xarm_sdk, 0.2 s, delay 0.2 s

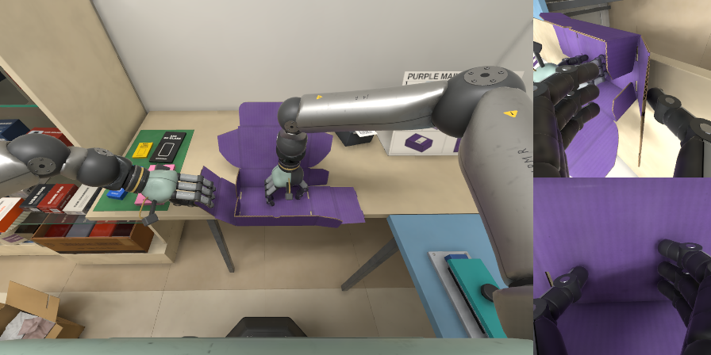R 528 -59 18, -1 1 -100, -5 100 1, 69, tips 0 -44 145, 23 42 146, 0 43 147, -23 44 146. L 445 171 122, 14 -71 -69, 12 71 -70, 47, tips 0 34 145, 23 -30 146, 0 -31 147, -23 -30 147. Base. Head 0 50. Camera 129 2 591, 64 0 -77, 0 -100 0
right.set_servo_cartesian([527.9, -58.6, 18.1, 179.4, -0.6, -177.3])
right.set_gripper_position(466)
right.move_thumb(0.0, -43.7, 144.9)
right.move_index(23.0, 41.9, 146.0)
right.move_middle(0.0, 43.1, 146.5)
right.move_ring(-23.0, 44.3, 146.5)
left.set_servo_cartesian([445.4, 171.1, 121.6, -134.7, 10.5, -178.9])
left.set_gripper_position(314)
left.move_thumb(0.0, 33.7, 145.5)
left.move_index(23.0, -30.4, 146.1)
left.move_middle(0.0, -30.6, 146.6)
left.move_ring(-23.0, -30.3, 146.6)
base.move(0.0, 0.0, 0.0)
head.move(-0.1, 50.0)

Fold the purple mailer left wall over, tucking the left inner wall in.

right.set_servo_cartesian([524.2, -60.8, 6.4, 179.9, -1.7, -176.9])
right.set_gripper_position(468)
right.move_thumb(0.0, -43.1, 145.7)
right.move_index(23.0, 42.7, 146.9)
right.move_middle(0.0, 43.2, 147.0)
right.move_ring(-23.0, 40.8, 147.5)
left.set_servo_cartesian([447.5, 84.6, 162.3, -134.6, 10.4, -179.1])
left.set_gripper_position(305)
left.move_thumb(0.0, 31.9, 144.6)
left.move_index(23.0, -30.1, 146.0)
left.move_middle(0.0, -30.9, 146.6)
left.move_ring(-23.0, -30.6, 146.6)
base.move(0.1, 0.1, 0.0)
